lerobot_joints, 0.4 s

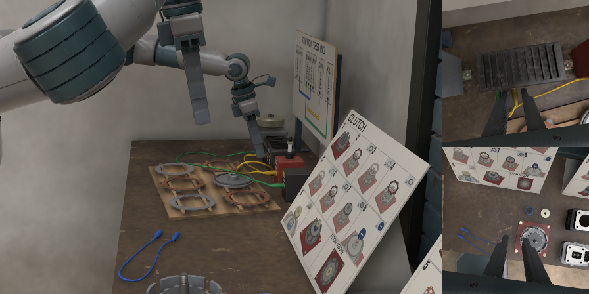R joints 121 64 -88 122 -71 104 -111, 476 -349 329, 17 -3 -99, -16 -99 0, 28. L joints 90 38 -101 62 91 -65 16, 820 362 46, 27 -4 -96, -16 -99 0, 24. Torso joints 642. Base. Camera 232 -1371 561, 25 93 -26, 97 -26 1
{"right_j1.pos": 121.3, "right_j2.pos": 63.8, "right_j3.pos": -88.4, "right_j4.pos": 122.0, "right_j5.pos": -71.5, "right_j6.pos": 103.9, "right_j7.pos": -110.8, "right_grip.pos": 22, "left_j1.pos": 90.1, "left_j2.pos": 37.7, "left_j3.pos": -101.0, "left_j4.pos": 61.7, "left_j5.pos": 90.9, "left_j6.pos": -64.9, "left_j7.pos": 15.6, "left_grip.pos": 19, "t1.pos": 641.8, "forward.pos": 0.0, "left.pos": 0.0, "turn_left.pos": 0.0}

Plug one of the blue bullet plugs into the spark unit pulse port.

{"right_j1.pos": 121.4, "right_j2.pos": 63.8, "right_j3.pos": -88.4, "right_j4.pos": 121.9, "right_j5.pos": -71.5, "right_j6.pos": 103.9, "right_j7.pos": -110.8, "right_grip.pos": 22, "left_j1.pos": 95.1, "left_j2.pos": 41.5, "left_j3.pos": -102.4, "left_j4.pos": 77.8, "left_j5.pos": 86.7, "left_j6.pos": -68.3, "left_j7.pos": 33.7, "left_grip.pos": 22, "t1.pos": 641.5, "forward.pos": -0.3, "left.pos": 0.1, "turn_left.pos": 0.0}
